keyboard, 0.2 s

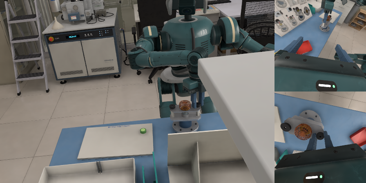R 187 602 943, 0 100 1, 91 -1 42, 24. L 466 514 1041, -81 46 -37, -39 4 92, 110. Camera 719, -5 48 87, 99 10 0

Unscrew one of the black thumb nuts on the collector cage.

R> x4
